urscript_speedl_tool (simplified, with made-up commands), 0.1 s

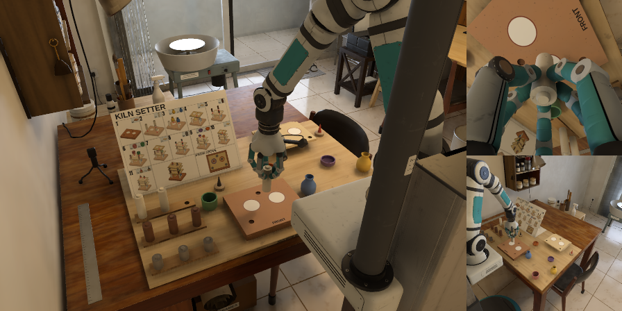R 79 687 898, -1 100 1, -93 -1 -38, 21, tips 0 -19 145, 18 -6 145, 11 15 145, -11 15 145, -18 -6 146. Base. Camera 860, -2 57 82, 100 4 0

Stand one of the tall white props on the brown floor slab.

speedl(in_tool([0.109, -0.186, 0.026, 0.00, 0.00, 0.00]), a=5)
rq_move(244)
set_thumb([0.000, 0.000, 0.000])
set_index([0.000, 0.000, 0.000])
set_middle([0.000, 0.000, 0.000])
set_ring([0.000, 0.000, 0.000])
set_little([0.000, 0.000, 0.000])
set_base([0.000, 0.000, 0.00])
